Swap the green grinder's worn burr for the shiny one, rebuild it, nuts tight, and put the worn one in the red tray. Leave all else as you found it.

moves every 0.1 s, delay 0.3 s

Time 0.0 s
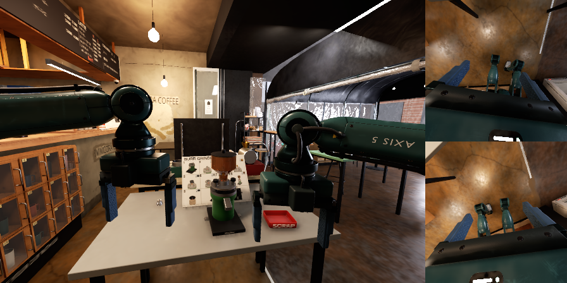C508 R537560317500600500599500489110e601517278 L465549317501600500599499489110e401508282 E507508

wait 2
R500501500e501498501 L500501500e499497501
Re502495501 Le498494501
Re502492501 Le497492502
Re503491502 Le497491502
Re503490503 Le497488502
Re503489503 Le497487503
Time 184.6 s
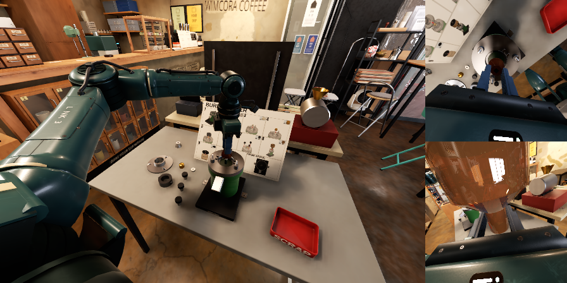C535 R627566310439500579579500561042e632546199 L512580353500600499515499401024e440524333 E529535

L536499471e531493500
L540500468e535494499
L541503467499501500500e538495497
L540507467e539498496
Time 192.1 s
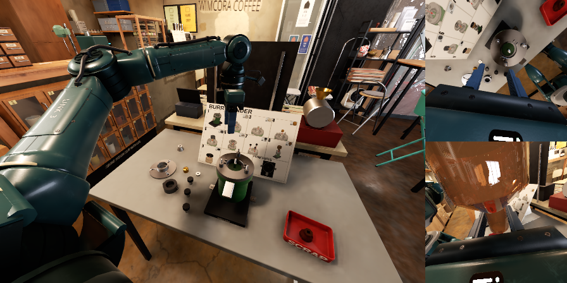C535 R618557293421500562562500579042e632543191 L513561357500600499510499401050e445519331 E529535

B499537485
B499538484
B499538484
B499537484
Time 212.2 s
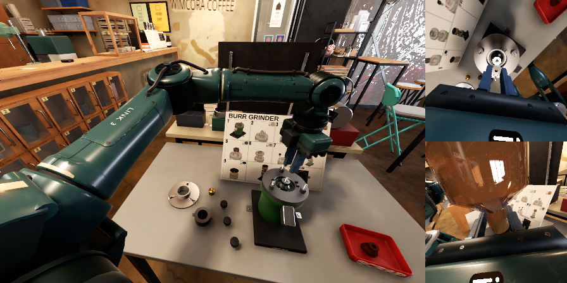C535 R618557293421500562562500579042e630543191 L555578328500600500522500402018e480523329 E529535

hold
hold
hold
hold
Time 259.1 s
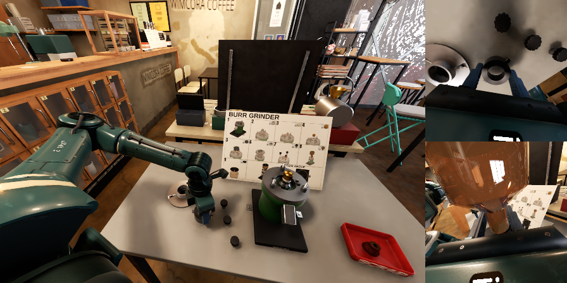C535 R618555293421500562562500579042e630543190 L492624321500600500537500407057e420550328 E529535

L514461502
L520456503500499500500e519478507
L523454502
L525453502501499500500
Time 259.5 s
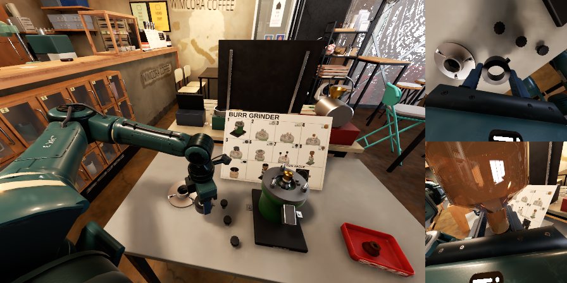C535 R618555293421500562562500579042e631543190 L494609321500600500537500407057e419545328 E529535

L528455503501498500500
L532459504500498500500
L538465504
L544471504500499500500
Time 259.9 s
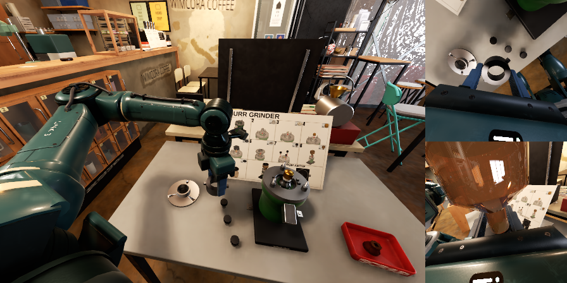C535 R618554293421500562562500579042e630543190 L504587322500600501539500408057e428534331 E529535

L548480504500498500500
L551488504e550489499
L552494505e550492496
L552499505501499499500e549497493
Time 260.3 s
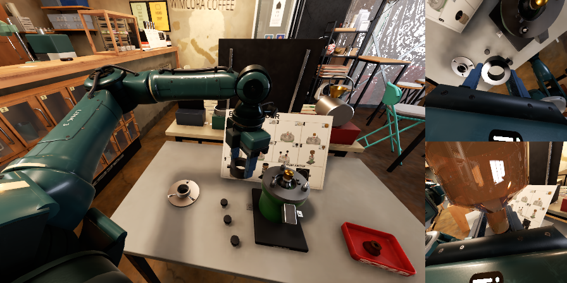C535 R618554293421500562562500579042e630543190 L519574324500600500540500409057e445527334 E529535

L548502504e545502491
L542503504500499500500e540502489
L528509503
L515516502501499499500
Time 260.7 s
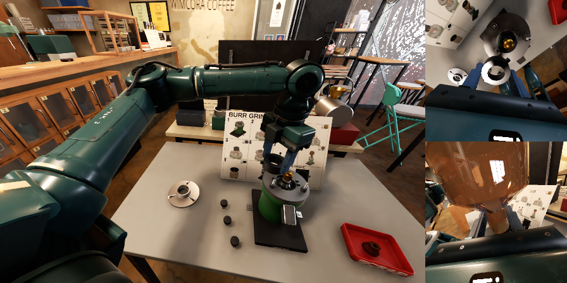C535 R618556293421500562562500579042e630543190 L545572327500600500542500409057e468525332 E529535

L505520502
L501521501
L499518500
L499515500
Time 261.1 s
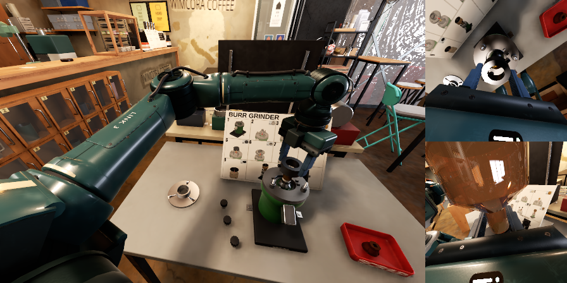C535 R618556293421500562562500579042e630543190 L556577328500600500544500410057e481527329 E529535

L500508500
hold
hold
hold
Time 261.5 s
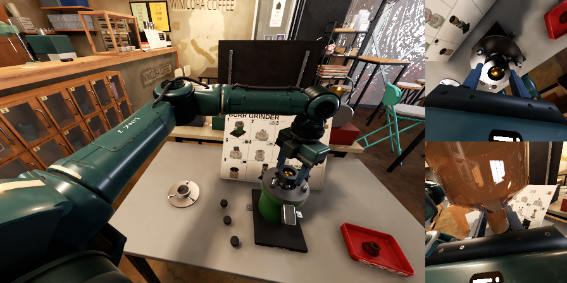C535 R618556293421500562562500579042e630543190 L555585328500600501544501410057e481531330 E529535

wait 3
L500500500
L500502500499501500500
L500504500
L500504500500500500500
L500504500
L500505499
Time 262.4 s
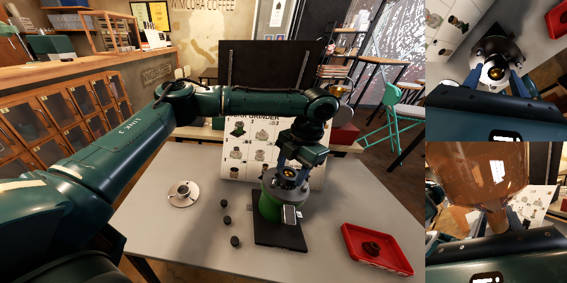C535 R618556293421500562562500579042e630543190 L556585328500600500543500410057e481532330 E529535

L499505499
L499504500
L500504500
L500504500
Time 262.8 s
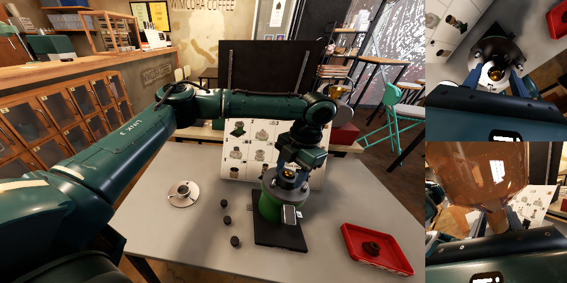C535 R618556293421500562562500579042e630543190 L556588328500600500543500410057e481533330 E529535

L500499500
hold
hold
hold
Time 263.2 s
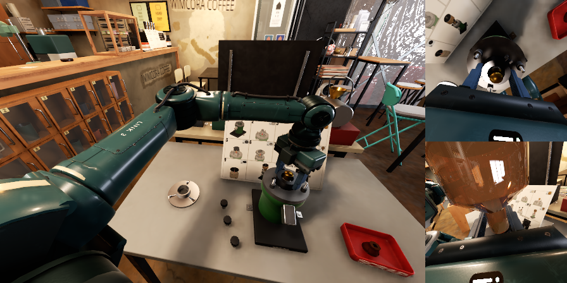C535 R618555293421500562562500579042e631543191 L556589328500600500543500410057e481534331 E529535

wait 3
L500500499500501500500
L500501499500503500500
L500501499500504500500
L500502500500504500500
L500502500500504500500
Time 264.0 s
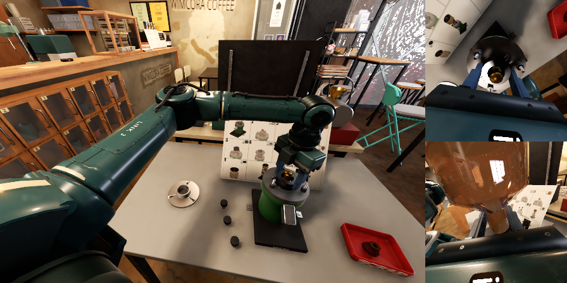C535 R618556293421500562562500579042e630543190 L556589328500600500542500409057e481534331 E529535

L500500500500504500500
L500499500500504500500
L500500500500506500500
L500502500500505500500
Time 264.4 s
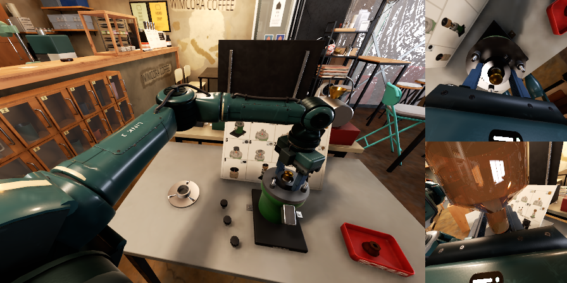C535 R618556293421500562562500579042e630543190 L556590328500600500537500407057e481535331 E529535

L499503500500502500500
L499503500500500500500
L500501500500499500500
L500500500
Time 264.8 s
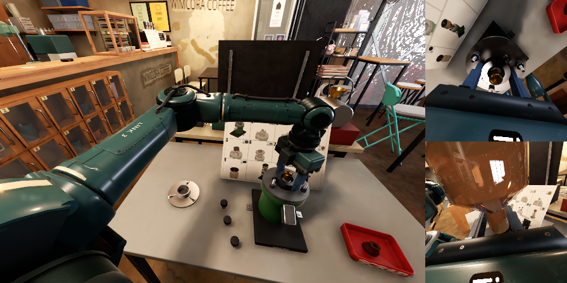C535 R618555293421500562562500579042e631543191 L556590328500600500535500406057e481535331 E529535

L500501500500499500500
hold
hold
hold
